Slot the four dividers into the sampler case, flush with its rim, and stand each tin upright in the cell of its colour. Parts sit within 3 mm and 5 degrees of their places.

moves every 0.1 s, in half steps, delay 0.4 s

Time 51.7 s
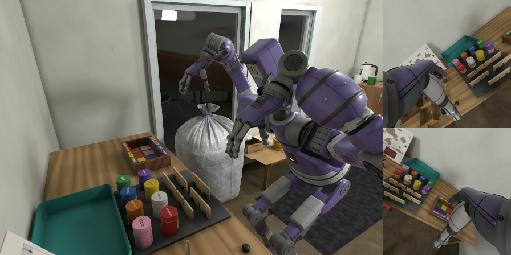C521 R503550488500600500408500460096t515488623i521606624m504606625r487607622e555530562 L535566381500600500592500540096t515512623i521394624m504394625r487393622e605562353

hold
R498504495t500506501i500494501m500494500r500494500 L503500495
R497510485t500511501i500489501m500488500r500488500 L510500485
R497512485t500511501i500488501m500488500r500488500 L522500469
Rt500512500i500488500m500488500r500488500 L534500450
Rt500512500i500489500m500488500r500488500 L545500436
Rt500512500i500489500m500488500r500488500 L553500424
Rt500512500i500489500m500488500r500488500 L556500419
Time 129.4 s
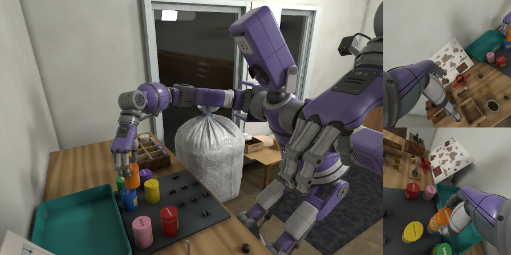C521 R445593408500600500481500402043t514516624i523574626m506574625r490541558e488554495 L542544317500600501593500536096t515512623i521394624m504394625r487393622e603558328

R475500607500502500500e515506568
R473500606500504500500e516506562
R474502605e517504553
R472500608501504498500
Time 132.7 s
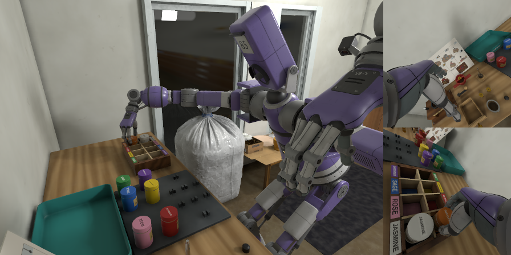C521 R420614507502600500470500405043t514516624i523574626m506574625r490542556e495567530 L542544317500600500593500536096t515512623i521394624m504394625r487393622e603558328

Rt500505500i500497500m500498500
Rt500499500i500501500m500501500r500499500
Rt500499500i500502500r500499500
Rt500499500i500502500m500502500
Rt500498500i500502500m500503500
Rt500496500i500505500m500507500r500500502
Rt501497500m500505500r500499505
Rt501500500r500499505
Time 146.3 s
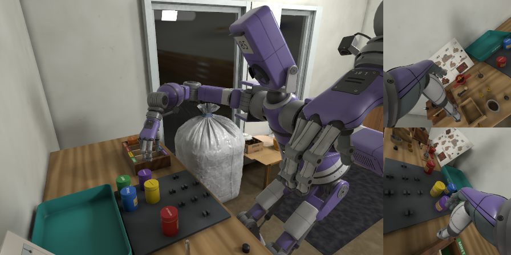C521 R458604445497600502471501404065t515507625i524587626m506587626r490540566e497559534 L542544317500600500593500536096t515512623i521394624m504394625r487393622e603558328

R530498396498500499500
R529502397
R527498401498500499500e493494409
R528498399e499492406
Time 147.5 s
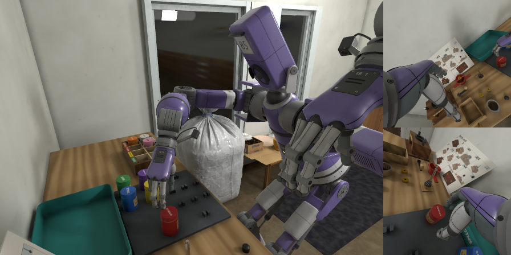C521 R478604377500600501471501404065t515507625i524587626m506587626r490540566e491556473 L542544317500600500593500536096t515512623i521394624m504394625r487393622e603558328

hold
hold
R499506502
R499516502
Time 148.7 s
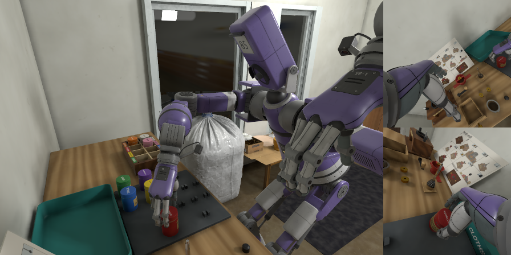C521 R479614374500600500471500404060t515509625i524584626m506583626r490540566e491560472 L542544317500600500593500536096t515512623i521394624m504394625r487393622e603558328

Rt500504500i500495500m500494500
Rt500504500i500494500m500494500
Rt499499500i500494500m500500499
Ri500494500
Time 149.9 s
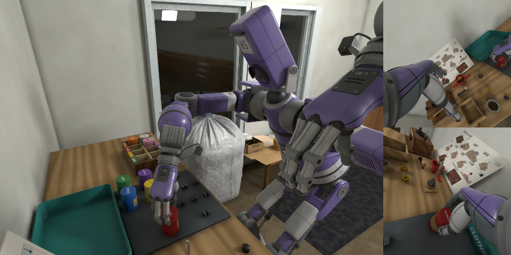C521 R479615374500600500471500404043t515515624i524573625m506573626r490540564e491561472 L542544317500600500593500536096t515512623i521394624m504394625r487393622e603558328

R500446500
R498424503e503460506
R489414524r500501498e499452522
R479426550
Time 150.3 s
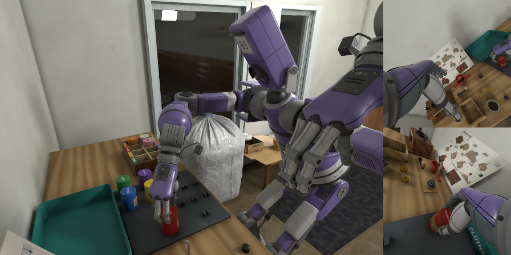C521 R479613374500600500471500404043t515515624i524573625m506572625r490540561e491561472 L542544317500600500593500536096t515512623i521394624m504394625r487393622e603558328

R467454576
R459482594t502519497m499489497r500501499
R456496604e490504597
R457500602e495504591
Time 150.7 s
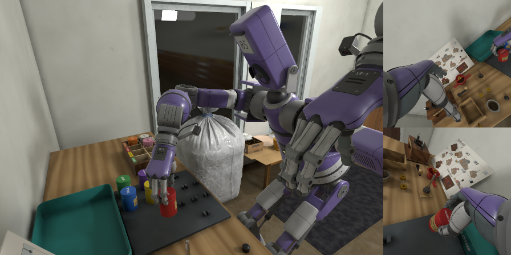C521 R477597377500600500471500404043t515515624i524573625m506572625r490541558e492553474 L542544316500600501593500536096t515512623i521394624m504394625r487393622e603558328

R457500602m500490497r500501499e501510590
R456502604e505512585
R457500602e510512581
R456500604e513510576
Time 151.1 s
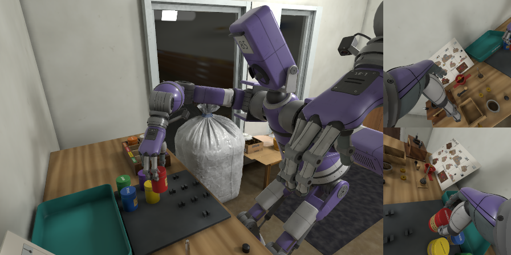C521 R468593398500600500471500404043t516515624i524573625m506572625r490542557e489552492 L542544317500600501593500536096t515512623i521394624m504394625r487393622e603558328

R456500604
R455500603
R456500599t500519497
R456500604e522506556
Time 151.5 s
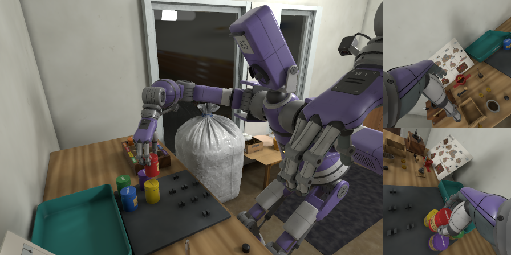C521 R459593420500600500471500404043t516515625i524573625m506572625r490543556e490554511 L542544317500600501593500536096t515512623i521394624m504394625r487393622e603558328

R457500602
R456498604
R455500601
R456500599
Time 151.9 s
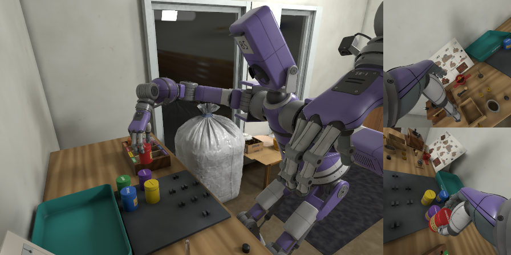C521 R449593443500600500471500404043t516515625i524573625m506572625r490543556e494557526 L542544317500600501593500536096t515512623i521394624m504394625r487393622e603558328

R458500600e512502520
R457500602e510496515
R459500594
R462502584
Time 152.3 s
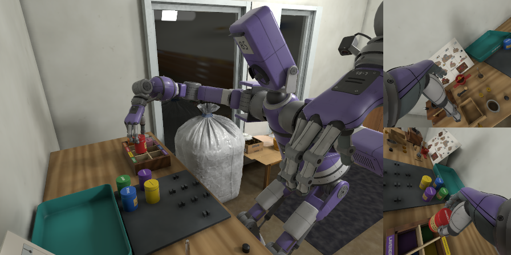C521 R439593465500600500471500404043t516515625i524573625m506572625r490543556e498559535 L542544317500600500593500536096t515512623i521394624m504394625r487393622e603558328

R473506561
R487508532
R495506513502502501500t499519497i499492499
hold
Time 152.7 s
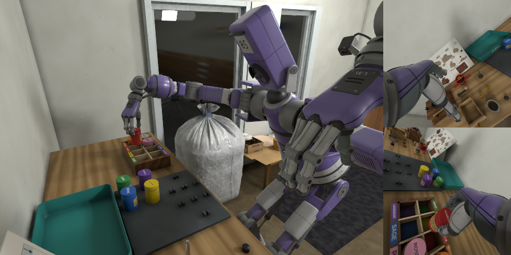C521 R430593487500600500471500404043t516515625i524573625m506572625r490543556e500560538 L542544317500600500593500536096t515512623i521394624m504394625r487393622e603558328

hold
R500500500
hold
R500508500501500503500
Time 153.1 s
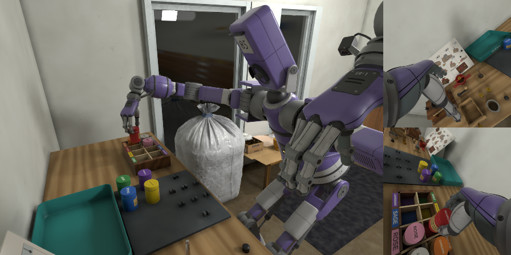C521 R427595493500600500471500404043t515515624i524573625m506572625r490543556e500560538 L542544317500600500593500536096t515512623i521394624m504394625r487393622e603558328

R500516500
R500532500
R500548500499500502500
R500558500
R500556500e502514505
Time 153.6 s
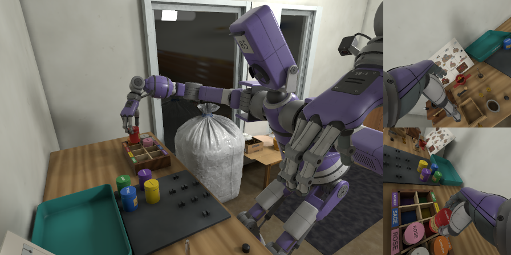C521 R427595493499600501470500404043t515515624i524572626m506572625r490543556e500561538 L542544317500600500593500536096t515512623i521394624m504394625r487393622e603558328

R500548500
R500534500
R500522500
R500516500
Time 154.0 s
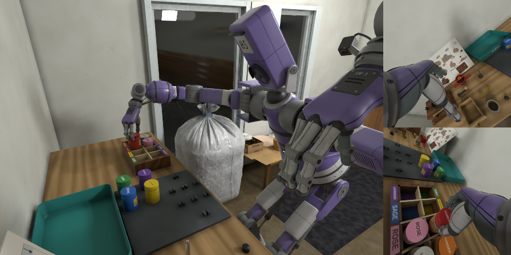C521 R427605493498600500470500404043t515515624i524572626m506572625r490543556e501565540 L542544317500600500593500536096t515512623i521394624m504394625r487393622e603558328

Rt502519497m500489496
hold
hold
Rt500511499i499496499m500494498
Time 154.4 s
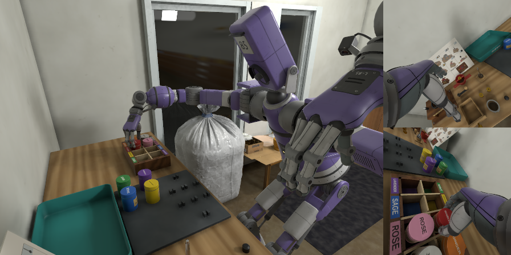C521 R427613493498600500470500404043t515515624i524572626m506572625r490543556e501567540 L542544317500600500593500536096t515512623i521394624m504394625r487393622e603558328

Rt499501500i500499500m500499500
R500502500t499499500i500501500m500501500
Rt499499500i500502500m500502500
Rt500499500i500503500m500502500
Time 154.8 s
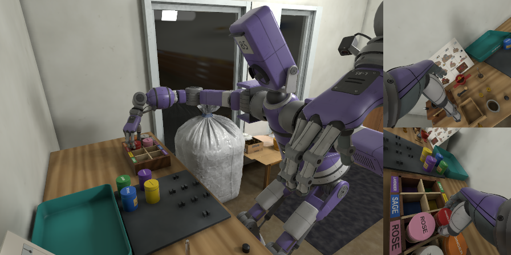C521 R427614493498600500470500404043t516514625i524572625m506572625r490543556e501567541 L542544317500600500593500536096t515512623i521394624m504394625r487393622e603558328

R500500500t500498500i500503500m500503500
Rt500496500i500507500m500507500r500499503
Rt500497500r500499505
Rt500501500i500504500r500499505
Rt500503500r500499506
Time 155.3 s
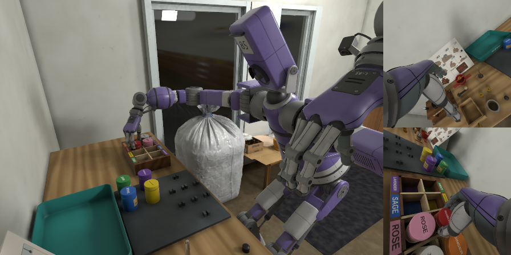C521 R427614493498600500470500404047t515512625i524575626m506574625r490543556e501567541 L542544317500600500593500536096t515512623i521394624m504394625r487393622e603558328

R500494500t500497500i500506500m500506500r500499505
R500484500t500496500r500499504
R501470494
R504452477500502500500i500501500
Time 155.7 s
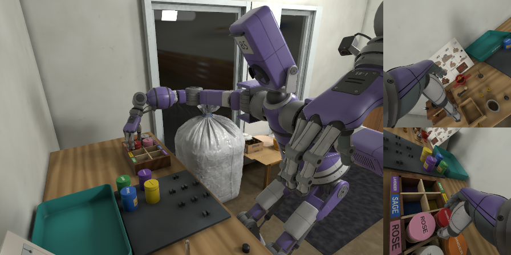C521 R427614493498600500470500404057t515509625i524581626m506581625r490542560e501567541 L542544317500600500593500536096t515512623i521394624m504394625r487393622e603558328

R508452452
R513474423501504498500
R515494403501506498500e486490476
R516502397500506500500e483490472
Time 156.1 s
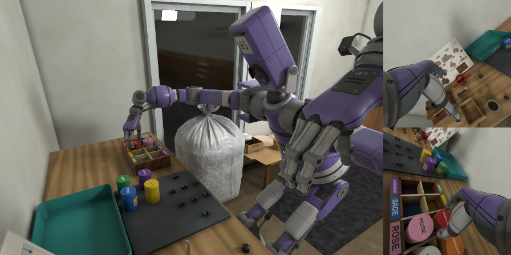C521 R427611493498600500470500404064t515507625i524587626m506586625r490540565e501566540 L542544317500600500593500536096t515512623i521394624m504394625r487393622e603558328

R516500397500504500500
R516500397498504499500
R516500397498506499500
R517502400500506500500e476492448
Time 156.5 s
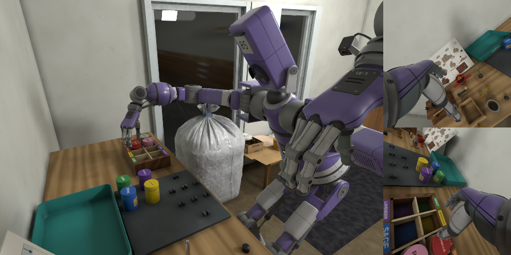C521 R430604475499600501467500406065t515507625i524587626m506587625r490540566e498563535 L542544317500600500593500536096t515512623i521394624m504394625r487393622e603558328

R516500397500504500500e477488442
R515500399498504499500e479490438
R516500397498506499500e483494436
R517500395500506500500e483492424
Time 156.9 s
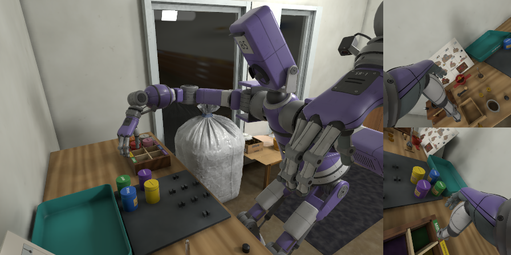C521 R433605455499600501464500407065t515507625i524587626m506587625r490540566e494563528 L542544317500600500593500536096t515512623i521394624m504394625r487393622e603558328

R517500400500506500500e490490428
R518500398e492492423
R516500401499504502500
R514498409499506502500
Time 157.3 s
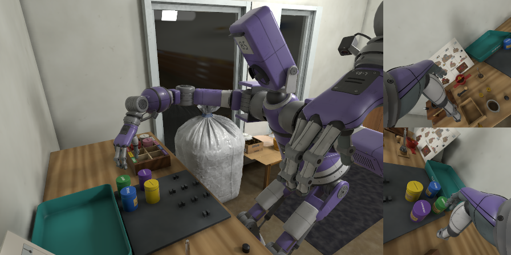C521 R437605432500600500460500408065t515507625i524587626m506587625r490540566e489561514 L542544317500600500593500536096t515512623i521394624m504394625r487393622e602558328

R510502428
R506512460500502500500
R503516486
hold
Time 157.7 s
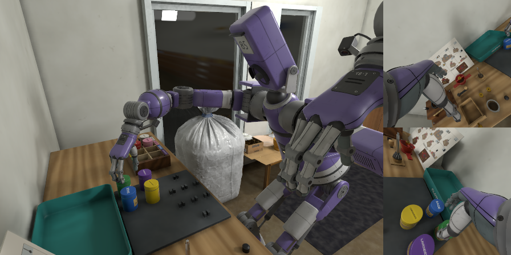C521 R441605410500600501457501410065t515507625i524587626m506587625r490540566e488559496 L542544317500600500593500536096t515512623i521394624m504394625r487393622e603558328

hold
R500500500
hold
R500504500
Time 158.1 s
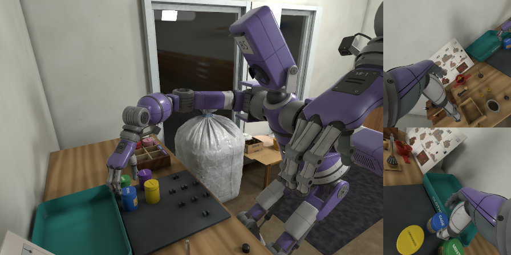C521 R443607400500600501455501411065t515507625i524587626m506587625r490540566e488560487 L542544317500600500593500536096t515512623i521394624m504394625r487393622e603558328

R500510500
R497520501
R497532501
R500534500t500504500i500496500m500495500
R503528499e501508503
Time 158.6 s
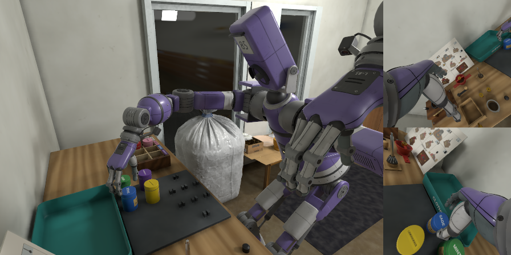C521 R443607400500600500455500411065t515507625i524587626m506587625r490540566e488560487 L542544317500600500593500536096t515512623i521394624m504394625r487393622e603558328

R500516500t500504500i500496500m500495500e500502500
Rt500504500i500495500m500495500e500502500
R500502500i500495500m500495500
Rt500504500i500495500m500495500
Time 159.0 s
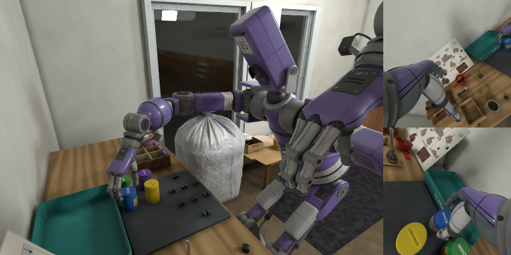C521 R442613400500600500455501411064t515507625i524586626m506586625r490540566e488563487 L542544317500600500593500536096t515512623i521394624m504394625r487393622e603558328

Rt500504500i500495500m500495500
Rt500504500i500494500m500495500
Rt500504500i500494500m500495500
Rt500501500i500499500m500499500
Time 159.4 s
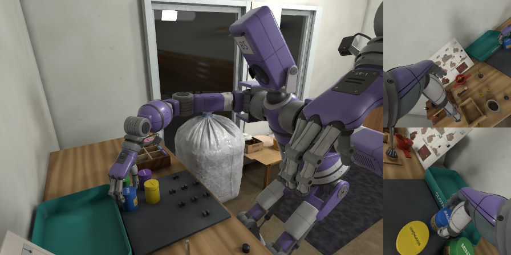C521 R443615400500600500455500411051t515513625i524579626m506578625r490540566e488564487 L542544317500600500593500536096t515512623i521394624m504394625r487393622e603558328

Rt500508499i499497499m500497499
R500494500t501515498i499495499m500495498r500500497
R500482500t501519496i499492498m500492497
R500462500t501518497r500500497
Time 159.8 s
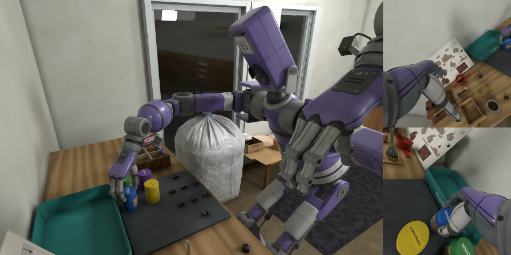C521 R443615400500600500455500411045t515514625i524574626m506574626r490540566e488564487 L542544317500600500593500536096t515512623i521394624m504394625r487393622e603558328

R500438500t501519496i499490498m500490497r500500497
R500420509t501518497e504460509
R502418529500498500500r500500497e504456530
R503434557500496500500e500466553
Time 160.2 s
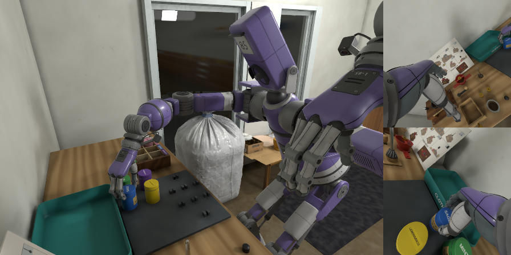C521 R442612400500600500455501411043t515516624i524574625m506574625r490540563e488563487 L542544317500600500593500536096t515512623i521394624m504394625r487393622e603558328

R505466585500496500500r500501497e503486586
R507488600498494499500e506500601
R506496609500494500500
R508502605501494498500r500501498
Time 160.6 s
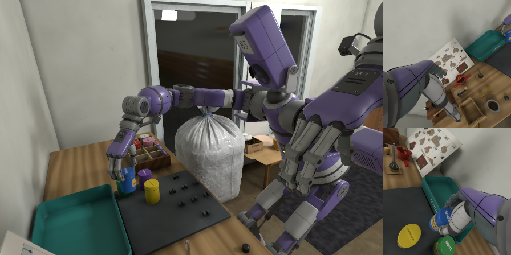C521 R443595407500600500456500410043t515516624i524574625m506574625r490541559e488554493 L542544317500600501593500536096t515512623i521394624m504394625r487393622e603558328

R508502605501494498500
R507502607501494498500
R506500609501494498500e531504581
R505500606500494500500
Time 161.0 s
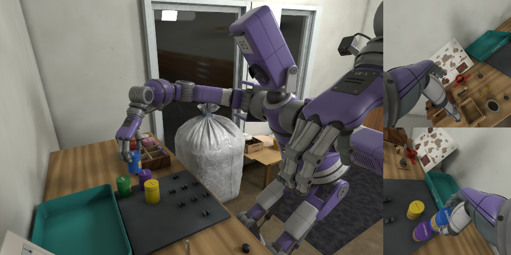C521 R444593426499600500460499409043t515516624i524574625m506574625r490542557e489554510 L542544317500600501593500536096t515512623i521394624m504394625r487393622e603558328

R506500604500494500500
R508500605501494498500
R507500607501494498500
R506500604501494498500
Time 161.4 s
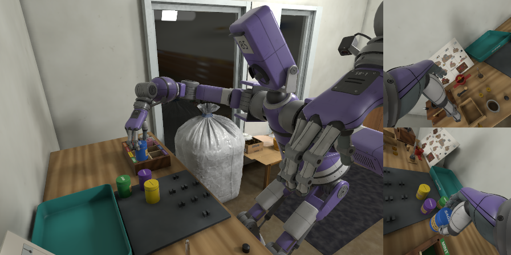C521 R445593453499600499464499407043t515516624i524574625m506574625r490542556e497557533 L542544317500600501593500536096t515512623i521394624m504394625r487393622e603558328

R505500594501494498500
R504502575
R503508545500498500500
R501510519
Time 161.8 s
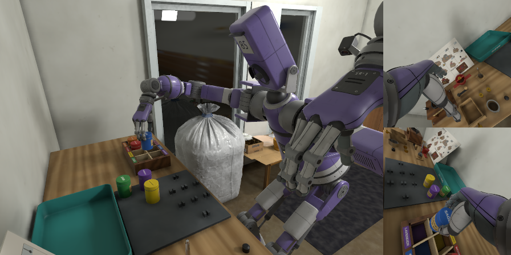C521 R447593475500600500469500405043t515516624i524574625m506574625r490542556e506560547 L542544317500600501593500536096t515512623i521394624m504394625r487393622e603558328

R500506504
hold
R500500500
Re499490502
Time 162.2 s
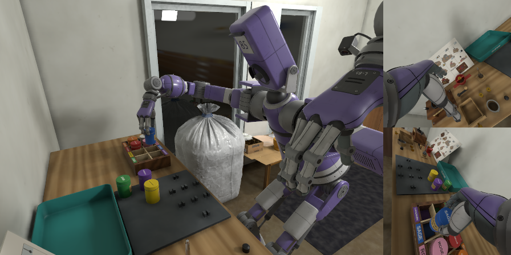C521 R447594487500600499470499404043t515516624i524574625m506574625r490542556e511562552 L542544317500600501593500536096t515512623i521394624m504394625r487393622e603558328

hold
hold
hold
R501508503
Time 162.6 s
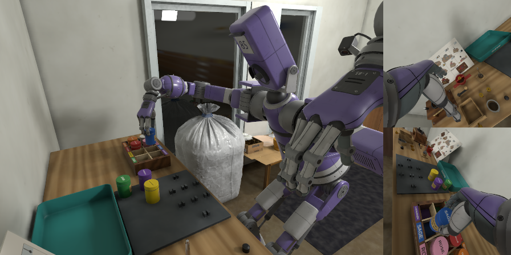C521 R448595487500600500470500404043t515516624i524574625m506574625r490542556e511562552 L542544317500600500593500536096t515512623i521394624m504394625r487393622e603558328

R503518504503500499500
R501534503
R500548500500500500500
R500558500
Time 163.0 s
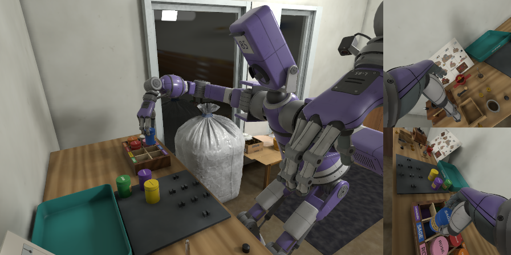C521 R447595487500600500470500404043t515516624i524574625m506574625r490542556e511561552 L542544317500600500593500536096t515512623i521394624m504394625r487393622e603558328

R500556500
R500544500
R502534501
R500522500
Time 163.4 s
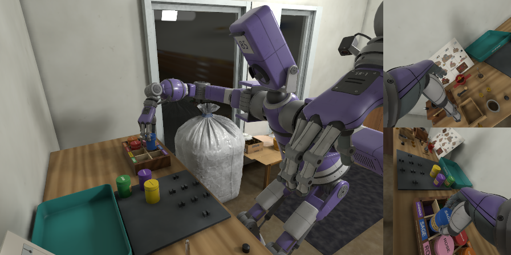C521 R448605487500600500470500404043t515516624i524574625m506574625r490542556e512563553 L542544317500600500593500536096t515512623i521394624m504394625r487393622e603558328

R500516500
R500508500
hold
hold
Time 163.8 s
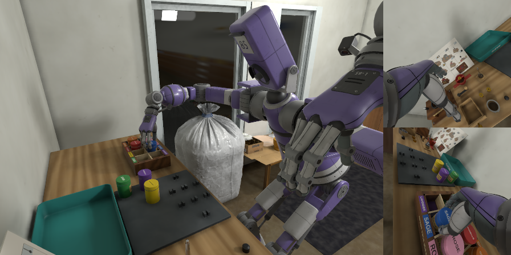C521 R448613487500600500470500405043t515516624i524574625m506574625r490542556e512566553 L542544317500600500593500536096t515512623i521394624m504394625r487393622e603558328

R500500500t500514498i499493499m500493498r500501500
Rt500505500i500497500m500497500r500501500
Rt500499500i500501500m500501500r500499500
Rt500499500i500501500m500501500r500499500
Rt500499500i500502500m500502500
Rt500498500i500503500m500502500
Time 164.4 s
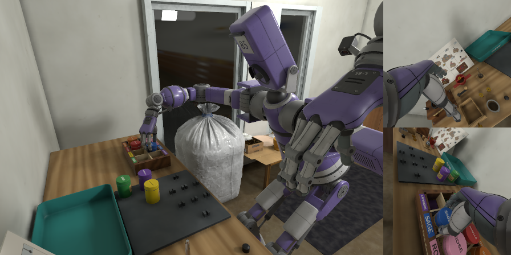C521 R448614487500600500470500404043t515516624i524574625m506574625r490543556e512566553 L542544317500600500593500536096t515512623i521394624m504394625r487393622e603558328

Rt500496500i500505500m500506500r500500502
Rt500497500r500499505
Rt500499500r500499506
Rt500501500r500499506
R500498500t500499500i500503500m500502500r500499505
R500488500t500496500i500506500m500505500r500499504
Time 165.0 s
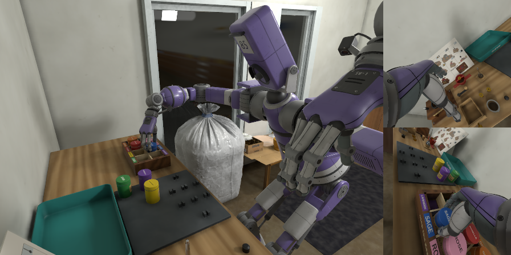C521 R448614487500600500470500404053t515511625i524579625m506579626r490542557e512566553 L542544317500600500593500536096t515512623i521394624m504394625r487393622e603558328

R499476497
R502460488r500500501
R505450471
R510464441500496500500t500499500
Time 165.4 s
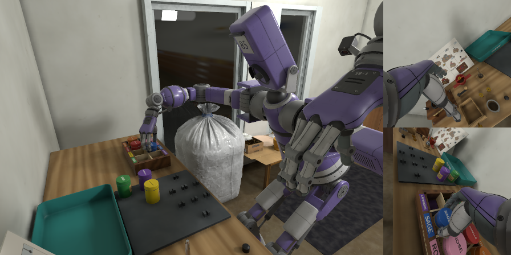C521 R448613487500600500470500404058t515510625i524583625m506583626r490540565e512566553 L542544317500600500593500536096t515512623i521394624m504394625r487393622e603558328

R513486414500494500500e467488465
R515498399e463488459
R515500399500496500500e462492454
R515500399500494500500e462494449
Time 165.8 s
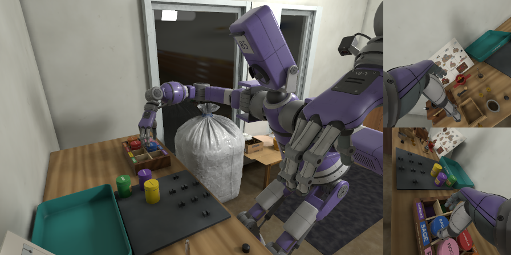C521 R449605481500600500471500404064t515507625i524586625m506586625r490540566e510564551 L542544317500600500593500536096t515512623i521394624m504394625r487393622e603558328

R516500401500494500500
R515500403
R516500401497496501500
R516500401499494502500e470492435
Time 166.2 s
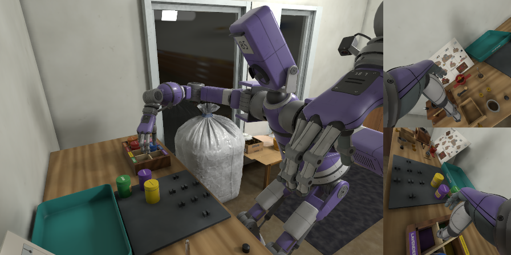C521 R452604461500600501475501403064t515507625i524586625m506586625r490540566e503562543 L542544317500600500593500536096t515512623i521394624m504394625r487393622e603558328

R516502401500494500500e469490424
R515500399e473492421
R515500403499496502500e480494425
R513500411499496502500e485494428
